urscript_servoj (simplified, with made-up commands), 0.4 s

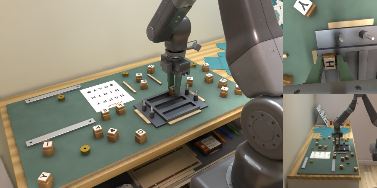R joints 2 42 97 0 41 87, 506 -78 50, 0 0 -100, -100 -1 0, 27. Torso joints 482. Base. Camera -143 423 528, 74 -42 -52, -51 -86 -3
servoj([0.0304, 0.7255, 1.6962, 0.0054, 0.7184, 1.5267])
rq_move(192)
set_torso([0.482])
set_base([0.000, 0.000, 0.0000])

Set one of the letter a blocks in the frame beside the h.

servoj([0.0298, 0.7259, 1.6987, -0.0028, 0.7134, 1.5327])
rq_move(159)
set_base([0.000, 0.000, -0.0007])
